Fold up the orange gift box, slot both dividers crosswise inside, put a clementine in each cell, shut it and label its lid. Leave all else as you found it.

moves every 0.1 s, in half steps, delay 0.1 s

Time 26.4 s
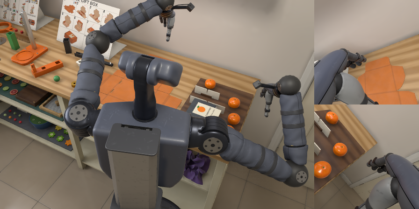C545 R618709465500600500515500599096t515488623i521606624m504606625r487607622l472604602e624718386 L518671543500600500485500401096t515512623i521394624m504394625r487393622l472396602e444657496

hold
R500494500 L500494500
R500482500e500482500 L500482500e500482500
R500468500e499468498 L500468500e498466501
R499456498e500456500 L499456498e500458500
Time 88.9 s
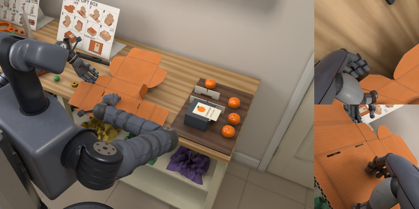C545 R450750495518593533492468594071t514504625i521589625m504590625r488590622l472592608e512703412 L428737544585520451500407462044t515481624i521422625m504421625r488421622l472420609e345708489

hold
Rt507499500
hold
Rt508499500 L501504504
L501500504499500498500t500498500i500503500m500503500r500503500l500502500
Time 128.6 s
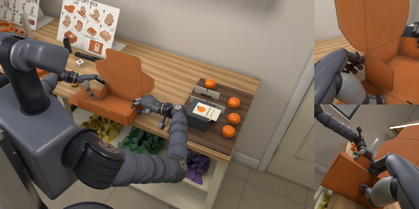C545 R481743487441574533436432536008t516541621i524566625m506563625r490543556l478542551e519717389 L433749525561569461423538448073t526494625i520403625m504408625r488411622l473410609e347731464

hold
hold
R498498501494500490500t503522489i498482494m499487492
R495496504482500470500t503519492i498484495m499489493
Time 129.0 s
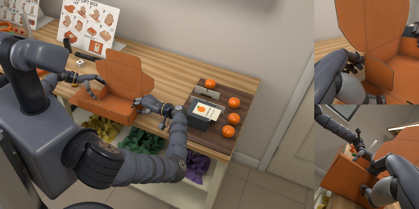C545 R481743487442575532435433537008t516541621i523564624m507562625r490543556l478542551e518717389 L433749525561569461424538448073t526494625i520403625m504408625r488411622l473410609e347731464

R493498505479498463500t503516494i499487496m499490494e532450517
R491502505478498461500t502515494m499491495
R490504506478500459500t502514495i499492498m500493496
R490506506477500457500
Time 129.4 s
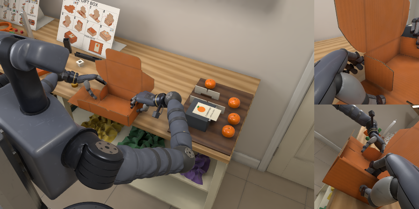C545 R481743488467593518419463545005t516540621i523560624m506561624r490543556l478542551e525707393 L433749525561570462423538448073t526494625i520403625m504408625r488411622l473410609e347730464

R491512505478500459500t502513494i499494498m500495497
R491518505480500465500t502513494m500496498
R493522503484500474500t502513495
R494526502488500481500
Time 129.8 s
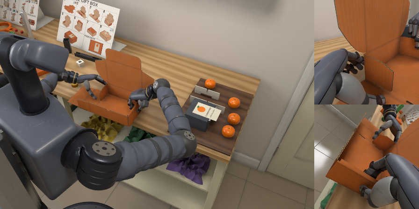C545 R480744488495600503413494548005t516540621i523559623m506560622r490543556l478542551e526696401 L433749525561570462423538448073t525494625i520403625m504408625r488411622l473410609e348730464

R494528502490500485500t501512496i499496499
R496530501490500487500t501513495m499497500
R496534501492500490500i500496499
R498538501493500494500
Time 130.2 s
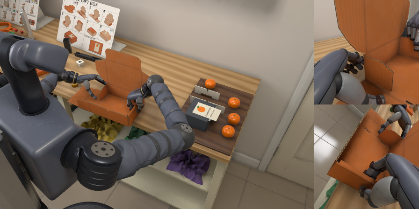C545 R480745488506600498413506548005t516538622i522558623m506559622r490544554l478542551e524693406 L433749524561570462424538448073t525494625i520403625m504408625r488411622l473410609e348730464

R499540498492500497500e492504507
R499542498492500497500m500498499
hold
R501540497
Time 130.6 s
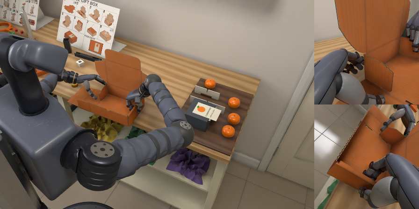C545 R480746489510599498413510548006t516537622i523557623m506558622r490543553l478542551e524691407 L433749524561570462424539448072t525493625i520403625m504408625r488411622l473410609e348730464

hold
hold
R501528497494500507500t503526488i499493497m500494497r500500503 L502512499
R504520499495498510500t504532483i498489495m500491495 L502506499
R504510499498498511500t504534482i498487495m500488495 L500502500
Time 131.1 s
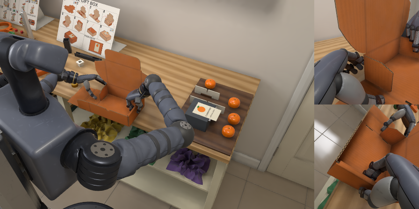C545 R480746489509600498412509547005t516537622i523556623m506557622r490543553l478542551e524691407 L433748524561570462423538448073t524494625i520403625m504408625r488411622l473410609e347731464

R502502499500498511500t503527488i498490497m499492497r500500502 L494496502
R503500501t501509497i500497499m499497499r500499500 L472482511503502501500
R502498499497500508500t500498500i500500499m499501499r500500499 L446468515505502502500t496501500i501503500m500501500
R499498498t500497500i500502499m500502499 L438456500512500508500t499495500i501504500
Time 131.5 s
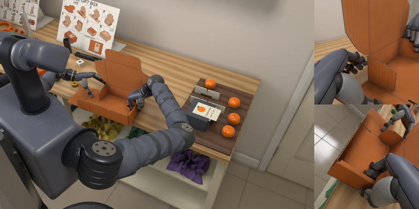C545 R480745489504600499411504546005t516537623i523557624m506558622r490543555l478542551e525692406 L429745526560571462423538449077t516499625i521405626m504408625r488411622l473410609e345729464

R499496498500502504500t500496500i500503500m500503500r500500499 L446448482521502515500t500491500i500505500m500502500r500495500l499495498
R499494498t500496500i500504500m500504500 L452442469526504518500t500502499i500499500m500498500
R502496499501500504500t500492501i501508501m500507502r500500503l500498504 L453442462527502520500i500498500m500498500
R502496499t499492501i501507501m501507502r500496505l500499503 L453444462527502520500
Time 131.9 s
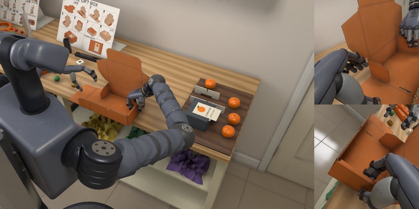C545 R480744489501600499411502546014t516532623i523561623m506562622r490543554l478542551e525693406 L416733522551582474418537456072t515495625i521408626m504408625r487407622l472407608e333723462

R502496499i500506502m501506503r500498505l501498506 L457448465526504518500l500498499
Rt500497501m500504502r500498507l501500503 L475470480515502511500
R500500500i500502501l500500503 L493492492
Rt500499500r500500504l500500502 L500502500500502500500
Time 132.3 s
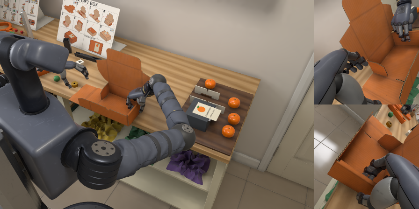C545 R480743488500600499411501546029t515525624i523569625m506569625r490540562l478540557e525693405 L408725517541590487414534463077t515499624i521407626m504407625r487406622l473408608e324717456

Ri500501500r500500502 L501502502
Rr500500502 L500500500500500500500
Rl501500501
hold
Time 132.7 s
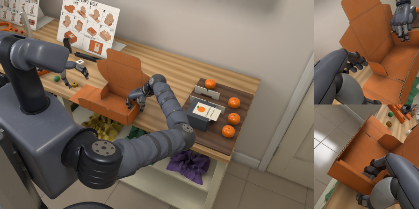C545 R480743489500600499411501546031t515524624i524570625m506569625r490540565l478540558e525693405 L408725517541590487414534463077t515499624i521407626m504407625r487406622l473408608e324717457

Rl500499501
Rl500499501 L500500500
L497498499
L497498497
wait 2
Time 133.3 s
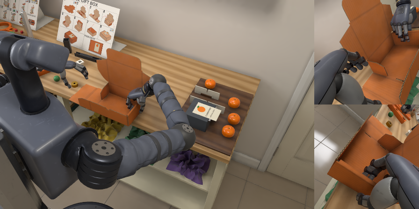C545 R480743489500600499411501546031t515524624i523570625m506569625r490540566l479539560e525693405 L408725517541590487414534463077t515499624i521407626m504407625r487406622l473408608e323717456

hold
Lt500501500
Lt500503500i501497500m500498500r500504500
Lt500507500i502492500m501494500r500522494l501511502
Lt500510499i502491499m501490500r502549471l505540494
Lt500509499i502492499m502490500r502546453l506552470
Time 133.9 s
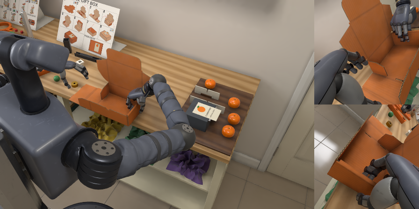C545 R480743489500600499411501546031t515524624i523570625m506569625r490540566l479539560e525693405 L408725516541590487414534463084t515503624i522402626m504404625r487415621l473412609e323717456

Lt500506499i501495499m501493500r503524455l503534452
Lr501505474l501510461
Ll500499484
Ll501500497
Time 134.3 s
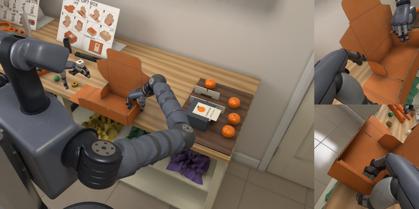C545 R480743489500600499411501546031t515524624i523570625m506569625r490540566l479539560e525693405 L408725517541590487414534463096t515512623i524394624m506394625r490459569l478462566e323717456

R500496500501500502500 Lr500500499l501500498
R500464500503506503500
R498428501503514503500t500498500i500502500m500503500
R475430514501520504500 Ll500499499
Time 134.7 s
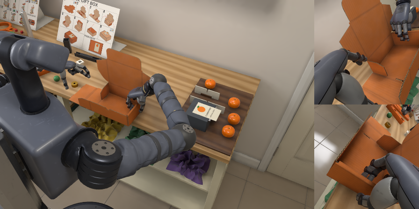C545 R480740489499600500412499548031t515524624i523570625m506569625r490540566l479539560e526692404 L408725517541590487414534463096t515512623i524394624m506394625r490460566l479462562e323717456

R449460528501526502500e491474527
R435498538499526498500 Ll500499499
R437530537497524497500 L497502499t500492502i500503501m500503500
R457562523497516499500 L487506466508510503500t500483501i500512501m500512500
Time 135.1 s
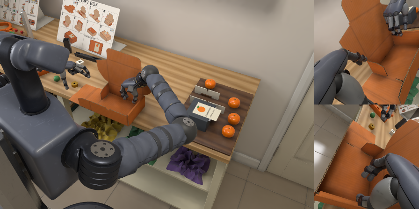C545 R471731494499600501422498563035t515522624i524572625m506572625r490540566l479539560e525687409 L408725516541590487414534463096t515512623i524394624m506394625r490460566l479461560e323717456

R483582507 L473510431516520509500m500512500
R497578497502502499500 L466512412521522511500t500489500i500511500m500512500
R501564497 L467518414520520514500t500495500i500509500m500510500
R502548499 L473542431515506511500t500488500i500505500m500505500r500500499l500500499
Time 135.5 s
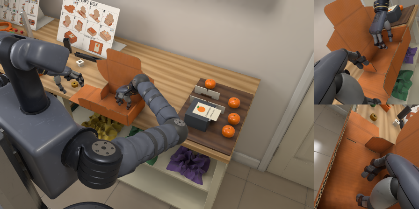C545 R465747497499600500427500568035t515522624i524572625m506572625r490540566l479539560e519694411 L403727504535593492408533477073t515495624i524407625m506407625r490460566l479461560e320718445

R500536500 L484568453509488507500t500498500i500501500r500501500
R501530497 L499584475504472505500t500495500i500502500m500503500r500500499
L508586493501464502500t500504500m500502500r500500501
Rt500502501i501502500 L507558502500476500500
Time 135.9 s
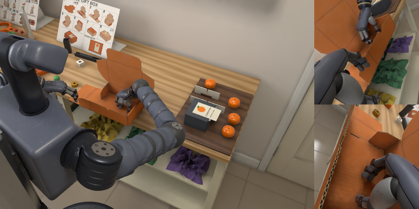C545 R465751497500600501427499569036t515520624i523571625m506572625r490540566l479539560e517697411 L399740493529596503408529473061t515489624i524413626m506413625r490460566l478461559e321721425

Ri501500500m500499500
Rt500507500i500497500m500497500r500501498l500500498 L500504504500498500500
Rt501511498i499495499m500495498r500500497l501500497
Rm500496499r500500497 Lr500500499
